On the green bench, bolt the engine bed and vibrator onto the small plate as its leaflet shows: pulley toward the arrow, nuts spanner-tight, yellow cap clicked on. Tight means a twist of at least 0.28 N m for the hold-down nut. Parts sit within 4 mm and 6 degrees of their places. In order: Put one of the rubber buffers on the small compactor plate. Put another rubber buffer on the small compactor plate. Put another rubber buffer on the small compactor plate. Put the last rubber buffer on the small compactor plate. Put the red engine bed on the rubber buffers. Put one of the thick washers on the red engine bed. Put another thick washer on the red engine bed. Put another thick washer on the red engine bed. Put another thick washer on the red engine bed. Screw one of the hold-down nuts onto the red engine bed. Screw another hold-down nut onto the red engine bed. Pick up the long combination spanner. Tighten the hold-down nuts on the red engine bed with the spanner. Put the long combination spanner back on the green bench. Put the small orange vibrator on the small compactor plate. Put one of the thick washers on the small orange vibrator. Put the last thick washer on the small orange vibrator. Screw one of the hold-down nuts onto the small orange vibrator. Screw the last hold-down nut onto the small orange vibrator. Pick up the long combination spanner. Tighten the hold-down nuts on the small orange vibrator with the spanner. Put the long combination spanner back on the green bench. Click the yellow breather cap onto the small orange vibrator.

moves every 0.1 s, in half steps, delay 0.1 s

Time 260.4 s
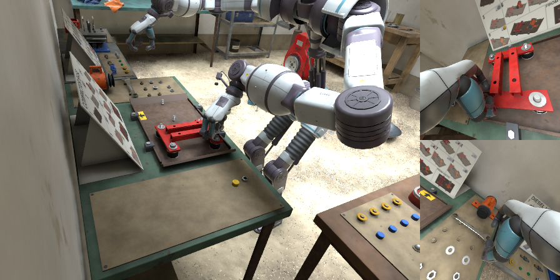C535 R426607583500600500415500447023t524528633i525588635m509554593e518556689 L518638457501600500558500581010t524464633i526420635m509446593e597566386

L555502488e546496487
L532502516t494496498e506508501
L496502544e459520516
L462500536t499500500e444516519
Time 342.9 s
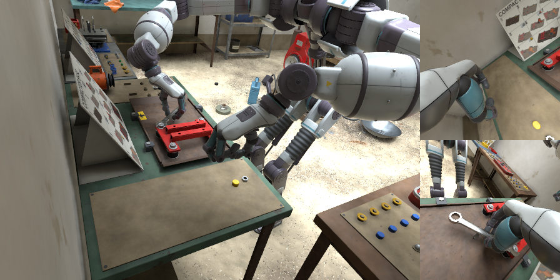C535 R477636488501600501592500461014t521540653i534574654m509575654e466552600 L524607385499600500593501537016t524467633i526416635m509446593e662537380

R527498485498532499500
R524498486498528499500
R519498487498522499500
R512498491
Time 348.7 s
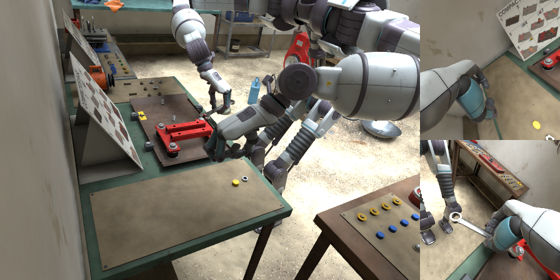C535 R524635510503600503578500438014t522540653i532575654m509575654e470548625 L524607385499600500593501537016t524467633i526416635m509446593e662537380

R498502492e497496489
R499500493t502522492i500490496m499491496e498498492
R499500497
R496500500
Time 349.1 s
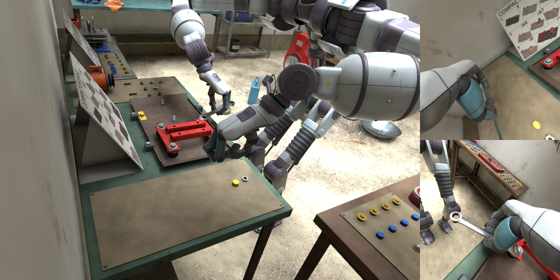C535 R523636508503600503578500438014t522540653i533575654m509575654e469548623 L524607385499600500593501537016t524467633i526416635m509446593e662537380

R496500500
R500498496
hold
R497500496
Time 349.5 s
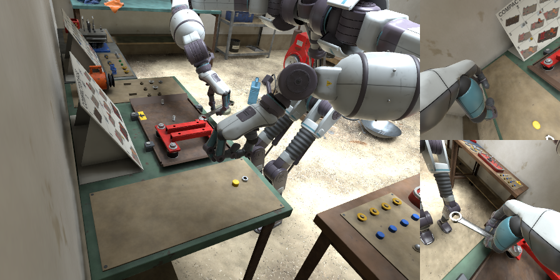C535 R523636507503600503578500437014t522541653i534575654m509575654e469548623 L524607385499600500593501537016t524467633i526416635m509446593e662537380

hold
R500498496
R499498493
R498498492
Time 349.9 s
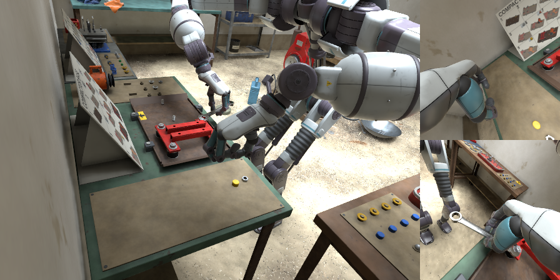C535 R522636507503600503578500437014t522541653i534575654m509575654e469548622 L524607385499600500593501537016t524467633i526416635m509446593e662537380

R496500491
R496500491
R495500493
R497498494
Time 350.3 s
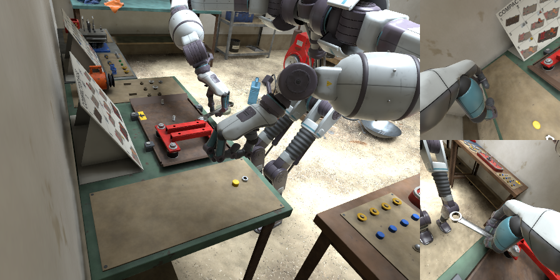C535 R522636505503600503578500437014t522541653i534575654m509575654e469548621 L524607385499600500593501537016t524467633i526416635m509446593e662537380

hold
R499498497
hold
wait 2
R508500493500514500500
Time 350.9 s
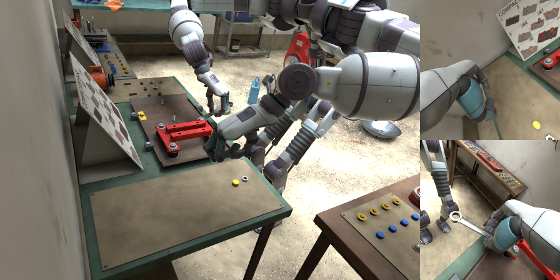C535 R521636504503600503578500437014t522541653i534575654m509575654e468548620 L524607385499600500593501537016t524467633i526416635m509446593e662537380

R518500485500530500500e498488499
R522498481500536500500
R522498478500536500500
R520498477500534500500
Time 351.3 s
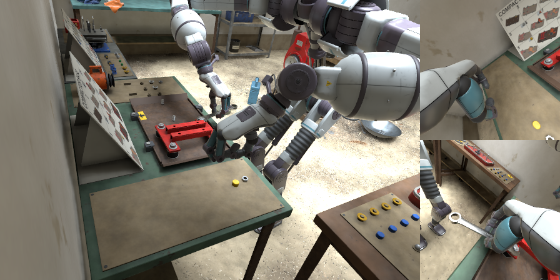C535 R524636501503600503566500425014t521540653i534575653m509575654e468547619 L524607385499600500593501537016t524467633i526416635m509446593e662537380

R518498476500534500500i498491498
R516498475497536501500
R516498472497536501500
R513498473500534500500e503536490
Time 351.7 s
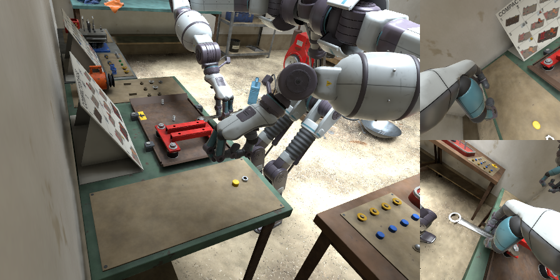C535 R527636497504600502544501410014t521540653i533574654m509575654e468549618 L524607385499600500593501537016t524467633i526416635m509446593e662537380

R511498472500532500500e503538486
R508498474497528501500e506536490
R506500478497522501500e505532491
R503498486499512502500
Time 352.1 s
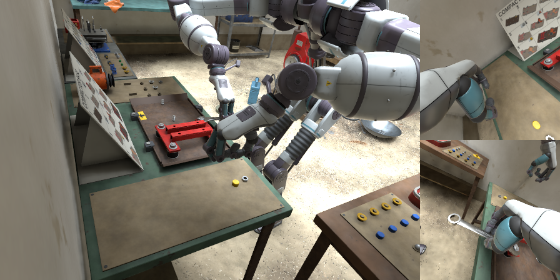C535 R529636492505600502522501402014t521539653i533573654m509574653e469557616 L524607385499600500593501537016t524467633i526416635m509446593e662537380

R502498492499504502500
hold
hold
R499498502500492500500
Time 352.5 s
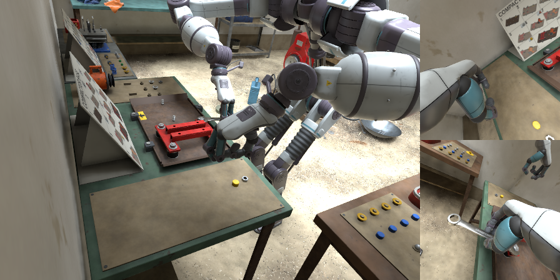C535 R530636490504600501516500401014t520538653i533573654m509574653e469559615 L524607385499600500593501537016t524467633i526416635m509446593e662537380

R498498508500484500500
R502498508500488500500t504525492i499493497
R508500507
R514500508
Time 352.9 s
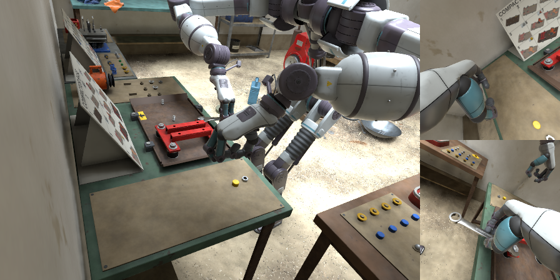C535 R530636492504600501523500403014t521540653i533574654m509575654e469557616 L525607385499600500593501537016t524467633i526416635m509446593e662537380

R517498510
R519498511
R519496511
R516492509
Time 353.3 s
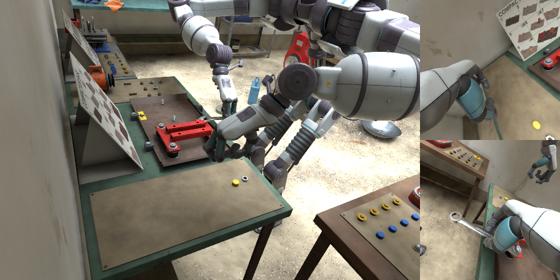C535 R533636493504600501524500403014t521541653i533575654m509575654e469558617 L524607385499600500593501537016t524467633i526416635m509446593e662537380

R510484506t503522493i499490497m499490496
R505478503
R503472499e495478497
R502468492e492476489
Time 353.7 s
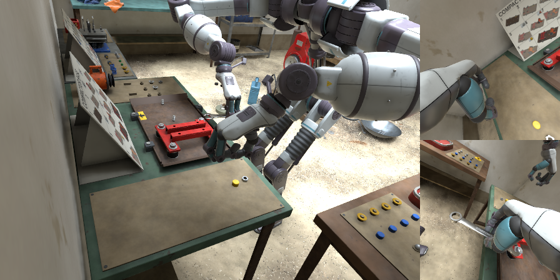C535 R535633495504600501524500403014t522541653i534575654m509576654e470558618 L524607385499600500593501537016t524467633i526416635m509446593e662537380

R506464481500502500500e492482477
R516470456500512500500e491506447
R527480432500522500500e493528415
R533494417500526500500e497544395
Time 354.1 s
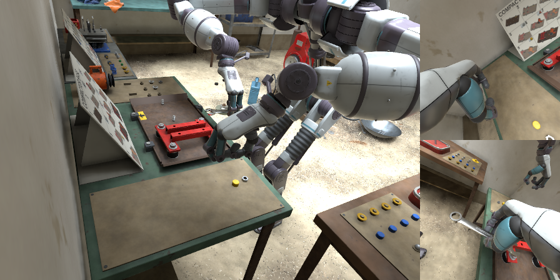C535 R537626490504600501520500402014t522541653i534575654m509576654e468555612 L524607385499600500593501537016t524467633i526416635m509446593e662537380

R532496410499528502500e504544387
R536498412499528502500e511546382
R536498412498528503500e517544381
R535502414498528503500e524544385
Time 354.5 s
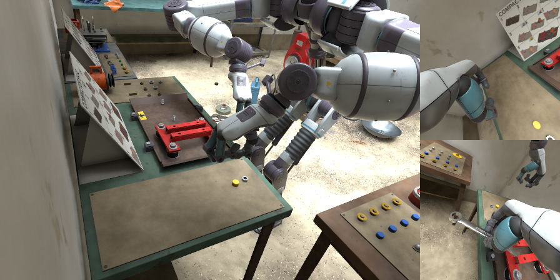C535 R544625472504600501500501400014t522541653i534576654m509576654e468564588 L524607385499600500593501537016t524467633i526416635m509446593e662537380

R531504416499526502500e529538392
R528512431499522502500e529534413
R522520448499518502500e526532434
R512524470498510503500e518526464
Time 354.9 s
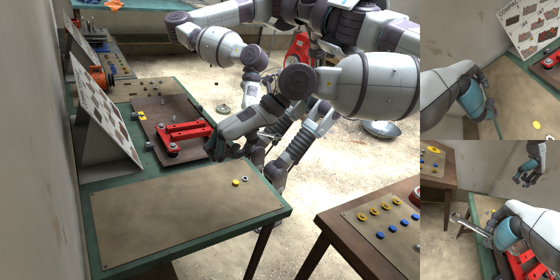C535 R550626455503600500481501402014t522541653i534576654m509576654e473572566 L524607385499600500593501537016t524467633i526416635m509446593e662537380

R504526489499504502500e510520490
R500524500e505514503
R501520503e503514506
R502518501497500501500e503512506
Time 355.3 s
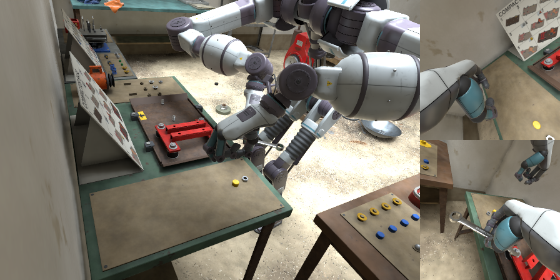C535 R552631451503600500476501403014t522541653i534576654m509576654e476576561 L524607385499600500593501537016t524467633i526416635m509446593e662537380

R501516498
hold
hold
hold
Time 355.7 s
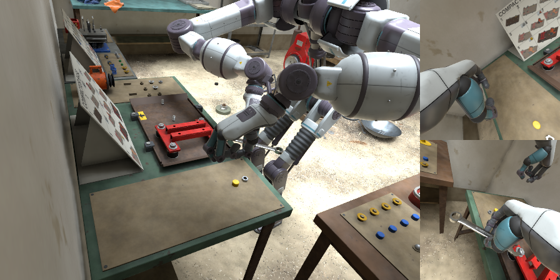C535 R552635451502600499476499403014t522541653i534576654m509576654e477578562 L524607385499600500593501537016t524467633i526416635m509446593e662537380

R499500502
R497502505
R496502507501500498500
R493502505
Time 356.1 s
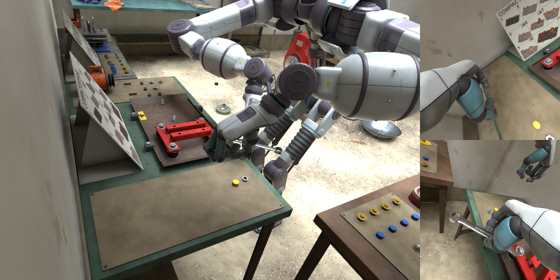C535 R552635451502600499476499403014t522541653i534576654m509576654e476578563 L524607385499600500593501537016t524467633i526416635m509446593e662537380

R490502501
R490502501
R491502500
R492500498
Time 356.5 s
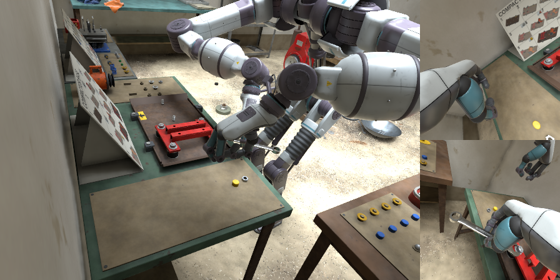C535 R550636452503600499476500403014t522541653i534576654m509576654e476578565 L524607385499600500593501537016t524467633i526416635m509446593e662537380

R495500497
R496500500
R497500505
R496500503
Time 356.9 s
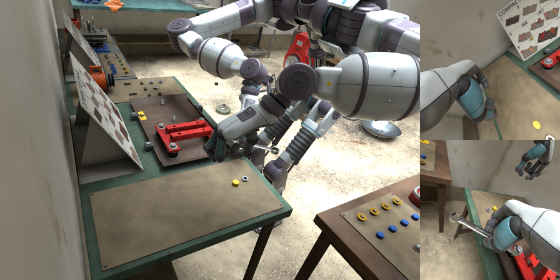C535 R549636451503600499476500403014t522541653i534576654m509576654e476578565 L525607385499600500593501537016t524467633i526416635m509446593e662537380

R495500497
R497498498
R495498504
R495498504
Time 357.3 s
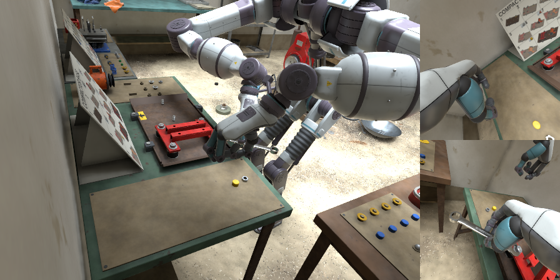C535 R548636452503600499476500403014t522541653i534575654m509576654e476578566 L524607385499600500593501537016t524467633i526416635m509446593e662537380

R494500499
R492500498
R489500499
R488498500t501521493
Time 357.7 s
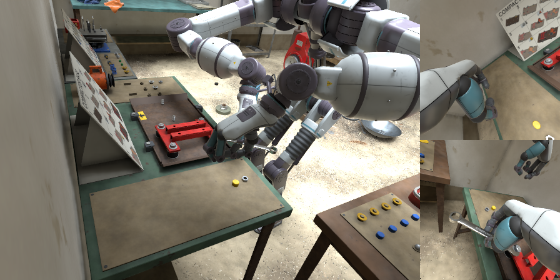C535 R547636452503600499476500403014t522541653i534575654m509576654e475578567 L524607385499600500593501537016t524467633i526416635m509446593e662537380

R490498501
R493498501
R493500501e495490502
hold
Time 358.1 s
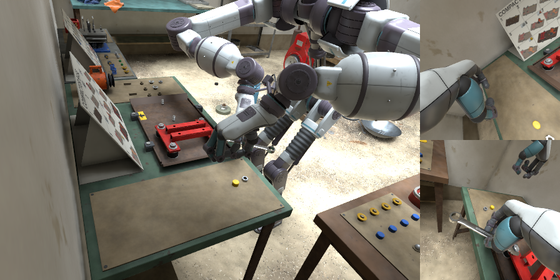C535 R545636452503600499476500403014t522541653i534575654m509576654e475578568 L524607385499600500593501537016t524467633i526416635m509446593e662537380

R497498501
hold
hold
R495500488500514500500
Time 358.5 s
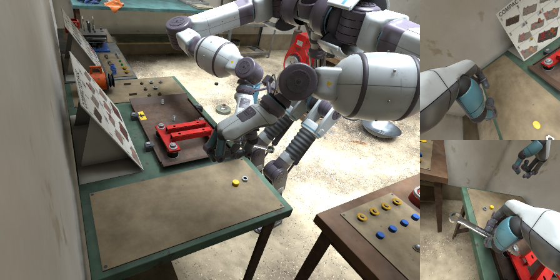C535 R544636452503600499476500403014t522541653i534575654m509576654e474576568 L524607385499600500593501537016t524467633i526416635m509446593e662537380

R492500477500530500500
R491500472500536500500
R491500472500536500500e520520461
R487500474502536501500
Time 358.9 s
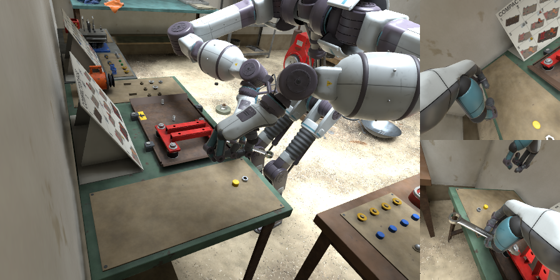C535 R543636447504600498457500410014t521540653i534575654m509576654e477581563 L525607385499600500593501537016t524467633i526416635m509446593e662537380

R484498475501534503500
R484500475499534502500
R481500476500536500500
R479500477502536501500e521514463
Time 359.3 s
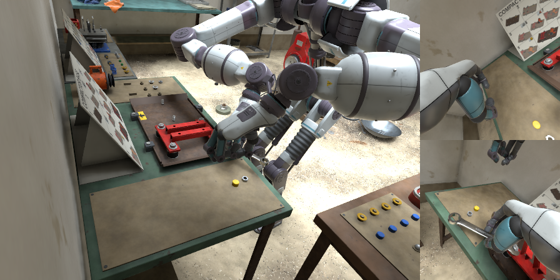C535 R540636442503600498435500424014t521540653i534574654m509575654e482585556 L525607385499600500593501537016t524467633i526416635m509446593e662537380

R480500479501532503500e518508464
R480500482501528503500e516508472
R482500487499522502500t504524492i499493497e514508480
R486500492499512502500
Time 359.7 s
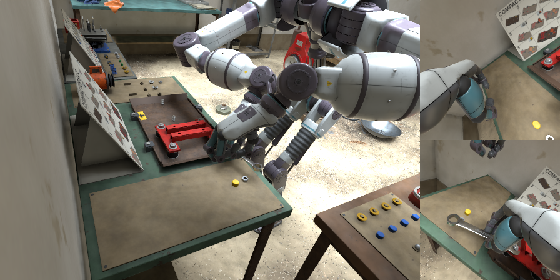C535 R537636438503600498419501441014t520539653i534573654m509574654e486588549 L525607385499600500593501537016t524467633i526416635m509446593e662537380

hold
hold
hold
R501500503500492500500
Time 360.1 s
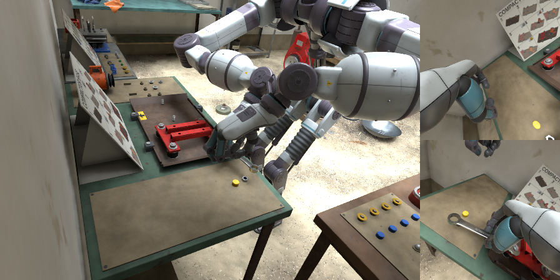C535 R536636438502600497417500444014t521539653i534573653m509574654e487589548 L525607385499600500593501537016t524467633i526416635m509446593e662537380

R506500506500486500500
R510500503500490500500
R511498497
R514498492
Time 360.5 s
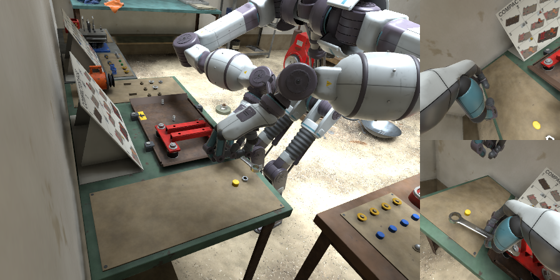C535 R537636438502600497421500439014t522540653i534575654m509575654e486588549 L524607385499600500593501537016t524467633i526416635m509446593e662537380

R515500490
R516500488
R516496488
R515490490e505492482
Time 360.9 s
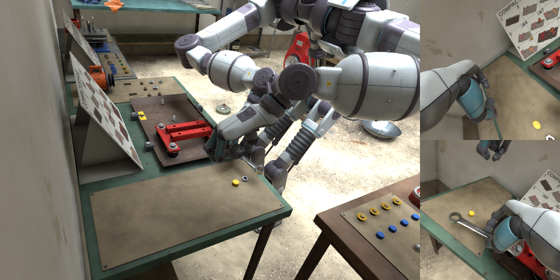C535 R540636436502600497421500438014t522540653i534575654m509575654e488589546 L524607385499600500593501537016t524467633i526416635m509446593e662537380

R510484494
R505478496
R501476498
R493476501500496500500
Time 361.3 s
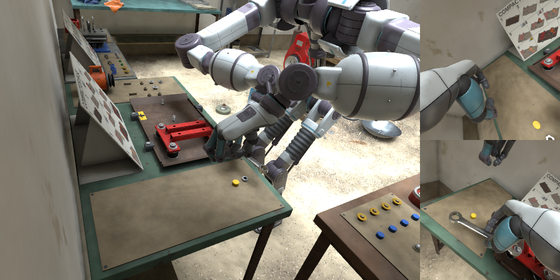C535 R542632435502600497421500438014t522540653i534575654m509575654e488588543 L524607385499600500593501537016t524467633i526416635m509446593e662537380

R483478502500490500500
R472486500500482500500
R463492500500474500500e467472539
R459496500498470499500e465470547
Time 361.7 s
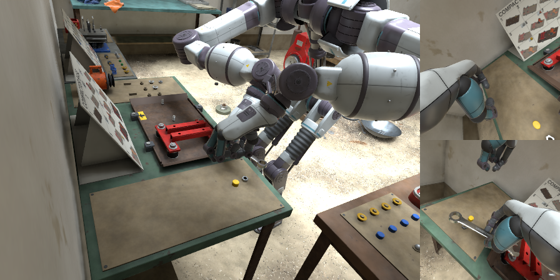C535 R538629435502600498428500431014t522540653i534575654m509575654e485584546 L524607385499600500593501537016t524467633i526416635m509446593e662537380

R456496501498468499500e466472552
R457500503499466497500e469474551
R455500502499466497500
R456500501498468499500
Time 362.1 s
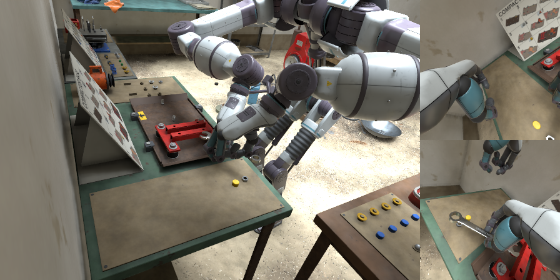C535 R528629435503600498447500415014t522540653i534575654m509575654e478578555 L524607385499600500593501537016t524467633i526416635m509446593e662537380

R456498501498468499500
R458500501499468497500
R461502501499470497500
R463502500498474499500e487478527
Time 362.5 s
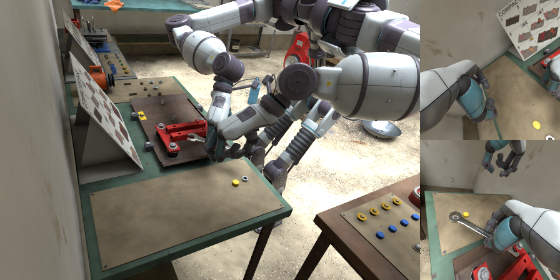C535 R520629435504600499468500405014t522540653i534575654m509575654e474573564 L524607385499600500593501537016t524467633i526416635m509446593e662537380

R470502499498478499500e489478519
R481506501498486499500e493488512
R490510501500492500500
R495514502
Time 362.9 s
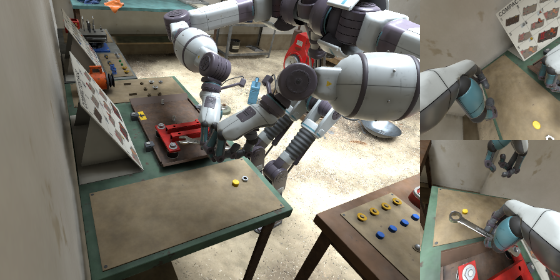C535 R514630435504600499482500402014t522540653i534575654m509575654e472569568 L524607385499600500593501537016t524467633i526416635m509446593e662537380

R498516499
R500520500
R500516500
hold
